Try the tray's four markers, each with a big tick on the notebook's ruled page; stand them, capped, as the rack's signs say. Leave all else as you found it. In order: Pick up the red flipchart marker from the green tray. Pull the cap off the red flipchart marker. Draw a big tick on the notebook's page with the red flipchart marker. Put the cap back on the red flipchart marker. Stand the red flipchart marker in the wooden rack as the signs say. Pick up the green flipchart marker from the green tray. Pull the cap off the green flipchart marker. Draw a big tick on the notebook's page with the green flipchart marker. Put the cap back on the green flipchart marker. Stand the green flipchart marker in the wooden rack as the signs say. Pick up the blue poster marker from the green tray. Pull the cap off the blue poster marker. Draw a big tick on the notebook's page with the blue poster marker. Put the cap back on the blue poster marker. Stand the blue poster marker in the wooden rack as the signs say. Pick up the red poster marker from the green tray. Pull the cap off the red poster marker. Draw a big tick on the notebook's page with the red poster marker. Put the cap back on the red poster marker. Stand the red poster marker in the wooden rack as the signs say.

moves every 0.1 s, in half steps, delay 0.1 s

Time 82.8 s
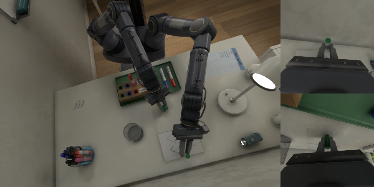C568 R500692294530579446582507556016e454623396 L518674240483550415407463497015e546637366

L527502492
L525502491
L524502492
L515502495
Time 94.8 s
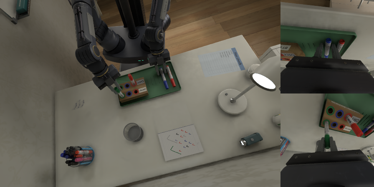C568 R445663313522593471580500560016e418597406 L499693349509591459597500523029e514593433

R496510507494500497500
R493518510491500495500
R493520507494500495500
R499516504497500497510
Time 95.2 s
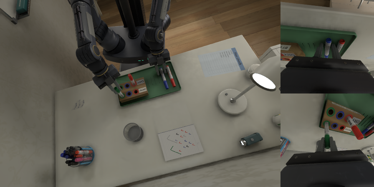C568 R444666314524591467580500560016e416596409 L499693349509591459597500523017e514593432

R500508500500500500509
hold
hold
hold
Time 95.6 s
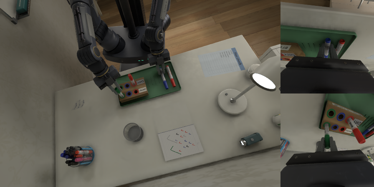C568 R444668314525591467580500560020e416596409 L499693349509591459597500523015e514593432

hold
R500496503 L499496501
R500486503501500499500 L499486504
R500470503501502496500 L497470506499504499500
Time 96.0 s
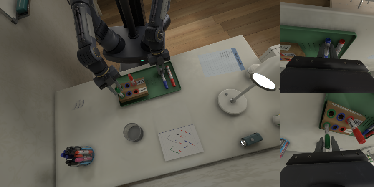C568 R444667314525591467580500560025e416596409 L499692349509591459597500523015e514593434

R499444501503504494500 L497442506499508499500
R500426500507508493509 L496422504499512499500
R503430494512512484500e501504484 L493418490496522499500
R505448486518516478500e502510469 L492432471494532497500
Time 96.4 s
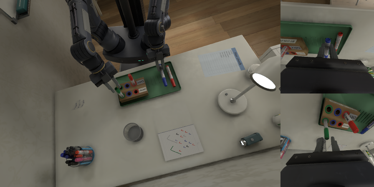C568 R445655314528591470583493556025e414596408 L498679350507590457599500516015e512595445

R507462481520520475500 L492450459494536497500
R508468483520520473500 L490464455496538496500
R507468484519520474500 L487470455494538497500
R505468486520520475500 L487472455493538496500
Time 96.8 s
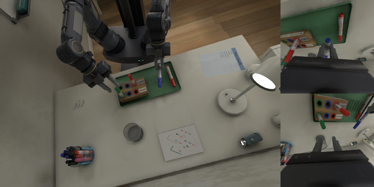C568 R446647310542588478586470541034e413599400 L496669341496589454599498489015e519595439

R505468486520520475500 L489472456493538496500
R505470486519518474500 L490474458494538497500
R505474483519518474500 L490474458494538497500
R507476481519520474500 L490474455494538497500
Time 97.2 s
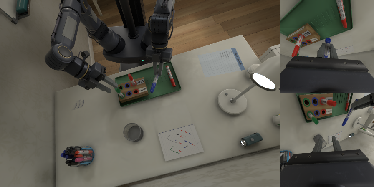C568 R447640306555582484583449522034e411602393 L494664331485587453592495461015e525595431

R508480477519520474500 L491472451493538496500
R509486476519520474500 L494474451494538497500
R509492473520520475500 L496474446494538497500
R509496470520520475500 L496474446494538497500
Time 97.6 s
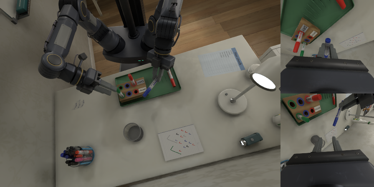C568 R449637301567573486573432501034e409605386 L492658320473585456577491436015e531598419

R510500469519518474500 L497474445493538496500
R510502466519520474500 L498472441491538497500
R512508464519520474500 L498472441493538499500
R512510461519520474500 L500472439494538497500
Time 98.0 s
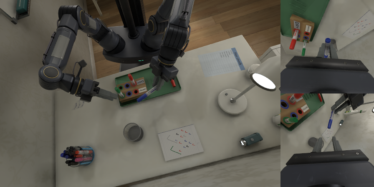C568 R452637293578561486558421479034e407610379 L492652307463584461555486418015e536603403

R512510461519520474500 L497472439494538497500
R513510463519520474500e502524472 L495472441494536497500
R513510468520520475500 L497472442493536496500
R513508474520520475500 L496472446493536496500
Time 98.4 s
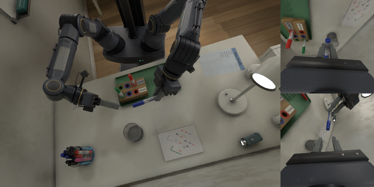C568 R455640284586547481537416460034e407615373 L492647293454584470529482406015e537612384

R515502484519520474500 L496476458494530497500
R515498492518518475500 L496482469496520499500
R514494500515514481500 L498488484497510500500
R510496501510510487500
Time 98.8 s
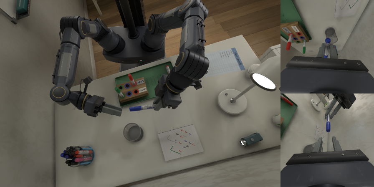C568 R458641281591534475516419444034e406614374 L491643285450584476510478403015e532619372

R506498503504506493500
hold
hold
R520496505499500504500
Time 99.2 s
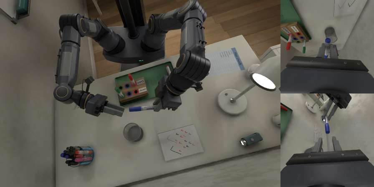C568 R459641281591531473510420441034e406613375 L491642285450583476509478403015e532619372

R540494507499502507500
R550496508500502506500
R547502506500500503500
R544504506
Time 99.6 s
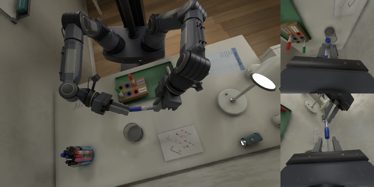C568 R468640282590535472512420441034e411613376 L491642285450583476509478403015e532619372

R538504506
R520500505
R506498503
hold
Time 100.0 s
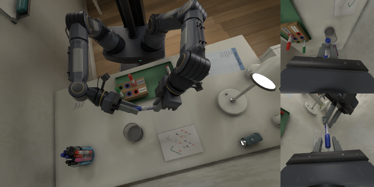C568 R474641282590535472513420441034e413613376 L491642285450583476509478403015e532619372

R497498503500500500466
hold
R499498501
hold
hold
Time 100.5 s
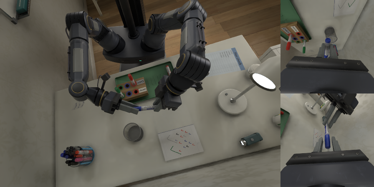C568 R474641282590535472513420441017e413613376 L491643285450583476509478403015e532619372

hold
R496498502 L500498503
R483496501e501502499 L513500504
R469496501 L528502505
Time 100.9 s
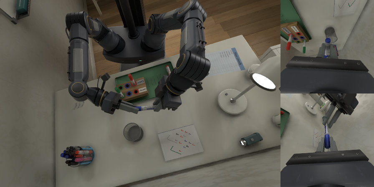C568 R474641282590535473513420441016e414613376 L491642285449583477509478403015e533619372

R460500501496500504500 L545504504
R475504509492494509500 L534502505499502499500
R498512514485490516500 L533504500496504493500
R517518516479486522500 L528508496490508488500
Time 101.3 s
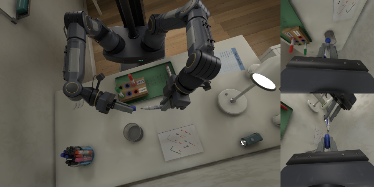C568 R469642283588539473521418447016e412612377 L500644285451584476508477403015e535619373

R529522516478484526500 L518512492483514484500e510502504
R527522512480486525500 L508512488478518479500
R527522512477484525500 L505512486475518477500
R526522511477484525500 L504510487475518477500
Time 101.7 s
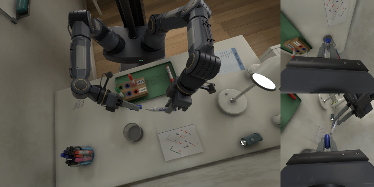C568 R475648286582551476542416465016e418613378 L503647282460586468492462408015e537619375

R527520509478486526500 L504512487478518477500
R527520509478486526500 L504510487478518477500
R524522509477484525500 L504510487477518478500
R523520511478484523500 L504510487477516478500
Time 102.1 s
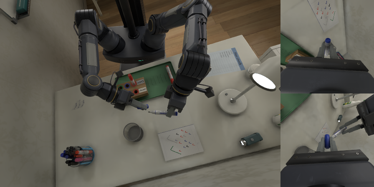C568 R481652287574562476560422484016e424614379 L504649279470586459472451418015e538617378

R523520513477484525500 L504510487477518478500
R522520515477486525500 L504508487477518478500
R520518516478486526500 L502508489477518478500
R519520518478484526500 L501508487477518478500
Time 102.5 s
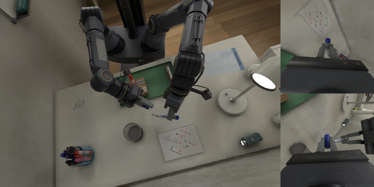C568 R486657290564571472575434504016e430614383 L505652276478582447453444432015e539615381

R519520521477484525500e536500526 L502506486477518478500
R518520522477486525500 L502508486475518477500
R518518525480486525500 L504508487477518478500
R516518526480486525500 L502508489477518478500
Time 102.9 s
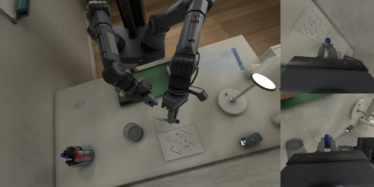C568 R491662294554577467584452523016e437613389 L506654272483575436435443450015e540614384

R518520525477484525500 L501508487477516478500
R518522525477484525500 L502510486477516478500
R516528521478486523500 L499514483480518478500
R517534516479486522500 L498518482480518478500
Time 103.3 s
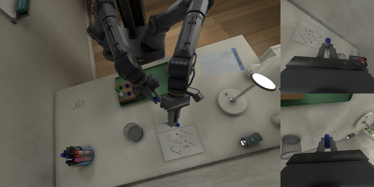C568 R495667299544580459588473540016e443612397 L507657269486566426421448469015e541614386

R516540507481486523500 L498524479478516479500
R514548497481486523500 L498532476480514481500
R514560485479488522500 L495540470480516481500
R512564478482488519500 L492544471481514482500
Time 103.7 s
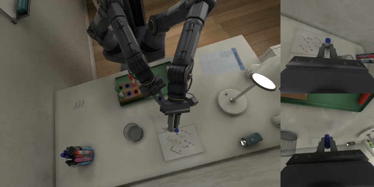C568 R498678298534580451586494551016e450616399 L506664263486556419411457486015e542616383

R509558479485490516500 L492542473484512485500
R505544483488492513500e528530491 L491532480488510489500
R503522491e520520497 L495516490
R501504499e506508497 L500502500497500497500
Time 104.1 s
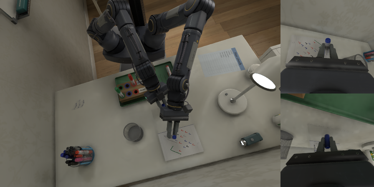C568 R500688294530579446582507556016e455622397 L505672258484551415407464496015e540618378

L499498501499500499500
hold
L499498501
R499500501
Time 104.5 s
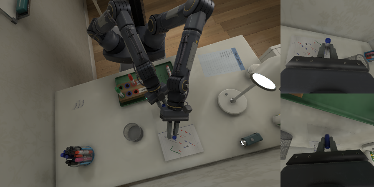C568 R500688294530579446582507556016e455622397 L505672258484550415407464496015e539618378

R497510503 L497506503
R497520503 L499514501
R499520501 L499514501501500501500
R499514501 L499508501
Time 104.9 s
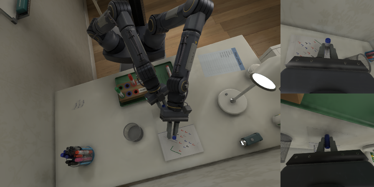C568 R500691294530579446582507556016e455623396 L505674258484551415407464496015e539618378

R499508501 L496504496
L490502490
L485502486
L487502485
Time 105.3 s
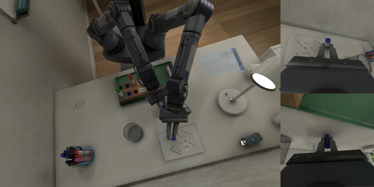C568 R500692294530579446582507556016e455623396 L504674256484551415407464496015e538619376

L487502485e498514484
L487502488e497512486
L491502492
L496502496
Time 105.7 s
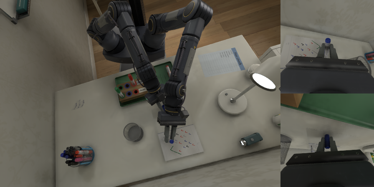C568 R500692294530579446582507556016e455623396 L502674254484551415407464496015e538621373

L507502496
L517502491
L527502489
L528502491
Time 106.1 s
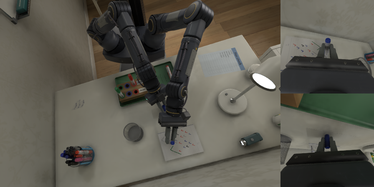C568 R500692294530579446582507556016e455623396 L504674252483551415407463496015e540623373

L527500492
L525500491
L525502491
L525502491
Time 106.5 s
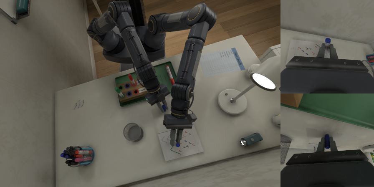C568 R500692294530579446582507556016e455623396 L509674250483550415407463496015e544627372

L527502492
L524502492
L515502495
L508500500
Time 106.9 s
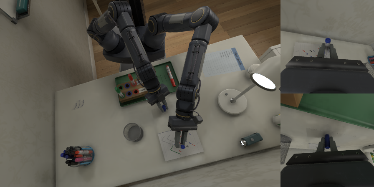C568 R500692294530579446582507556016e455623396 L513674249483550415407463496015e546629372

L504492504501498499500
R497504503 L503480511504496501500
R496494507501502499500 L501460520507494507500
R493478513504502496500 L501446528510492510500
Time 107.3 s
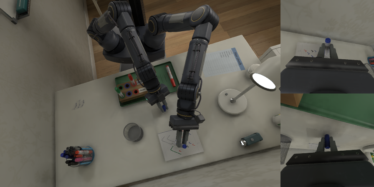C568 R500691295530579446583507556016e455623396 L515671251485553416408461492015e546627374

R489450520508506491500 L502434535516488515500
R487426526512508487500 L504432539518486519500
R485416527518512481500 L503446538519484521500
R481412523520514475500e462464508 L500460533522482521500
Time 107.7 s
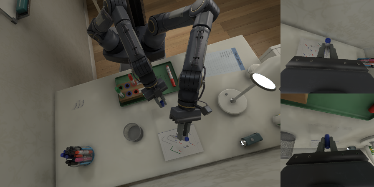C568 R498678299535580451586493550016e449615400 L516658258485561422415451478015e545621380

R478430512522514474500 L494476527522484521500
R479448502523514475500 L495484526520484519500
R480464495525516474500 L496490524520484519500
R481474491522516474500 L495492523520484519500
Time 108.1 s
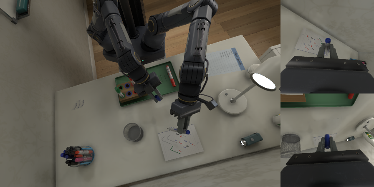C568 R493666300545580461588469537016e441611397 L515654264485571431427445460015e543619380

R483476486522516474500 L495492523522484521500
R483476486522516474500 L494490524522484521500
R481478488522516474500 L494492524520484519500
R481478488522514474500 L494490524520484519500
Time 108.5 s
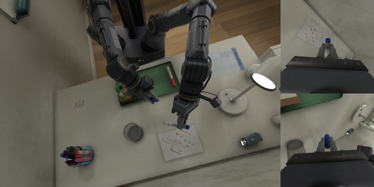C568 R490661297556576468583448520016e435610391 L514653268481578441442442443015e542619379

R483478486522514474500 L495490523520482519500
R483478486523516472500 L495492523522482521500
R483478489523516475500 L492490523519484521500
R483474486522516474500 L492488523519484521500
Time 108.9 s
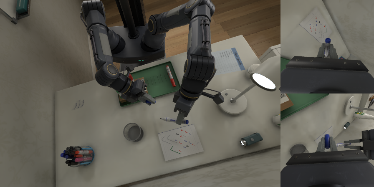C568 R486657294567570473572431500016e429611386 L513651273476583450459445427015e540619378

R483476486522516474500 L494488524522484521500
R481476485523516472500 L494490524522484521500
R483476486523516472500e482510481 L494488524520484519500
R481476488522514474500e484508482 L494488524520484519500
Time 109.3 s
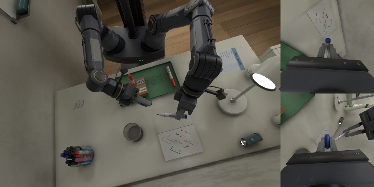C568 R483652290577560476556420479016e424612382 L512649278468586460477452415015e539619376

R483476486523514475500 L494488524522484521500
R480476484523516475500 L492488523522484521500
R481476485522516474500 L491488524520484519500
R478474485522516474500 L489488523519484521500
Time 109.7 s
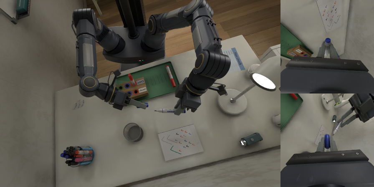C568 R479647287584548476537416459016e419613379 L511647282459586470494464407015e539620375

R477472484522516474500 L482488519518486519500
R480474484520514475500 L474488514516488515500
R483478486516512480500 L462490508513490512500
R488484492511508486500 L462494503510492510500
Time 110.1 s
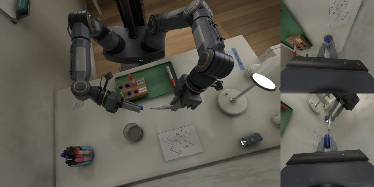C568 R475642283589537473517419444016e415613377 L506644285452584475507476403015e538621374

R493492496507504493500 L476496502
R496496499503502497500
hold
hold
L487496502
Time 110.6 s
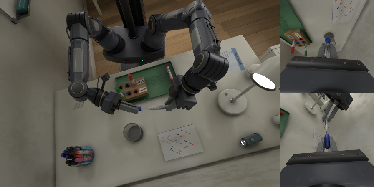C568 R474641282590535472513420441016e414613376 L503644285450583477509478403015e537621373

L477494501500502500500
L470492499
L467494500
L465494500
